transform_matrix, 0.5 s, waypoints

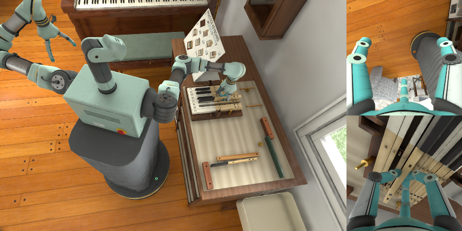R 405 -497 85, -5 -1 -100, 92 39 -5, 6, tips 0 -15 145, 6 7 142, -5 8 142. L 289 454 300, 0 0 -100, 64 -77 0, 142, tips 0 82 147, 71 -41 147, -71 -41 147. Base. Camera -339 -325 1082, 47 8 -88, 27 -96 5
right matrix: -0.390 0.919 -0.054 0.405 0.921 0.390 -0.013 -0.497 0.009 -0.055 -0.998 0.085; gripper: 0.006; thumb: 0.000 -0.015 0.145; index: 0.006 0.007 0.142; middle: -0.005 0.008 0.142
left matrix: 0.765 0.644 -0.003 0.289 0.644 -0.765 -0.004 0.454 -0.005 0.001 -1.000 0.300; gripper: 0.142; thumb: 0.000 0.082 0.147; index: 0.071 -0.041 0.147; middle: -0.071 -0.041 0.147
base: 0.000 0.000 0.000

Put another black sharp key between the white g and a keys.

right matrix: -0.390 0.919 -0.053 0.405 0.921 0.390 -0.013 -0.497 0.009 -0.054 -0.999 0.070; gripper: 0.010; thumb: 0.000 0.009 0.130; index: -0.014 -0.008 0.124; middle: 0.014 -0.008 0.125
left matrix: 0.765 0.644 -0.003 0.289 0.644 -0.765 -0.002 0.454 -0.004 0.000 -1.000 0.300
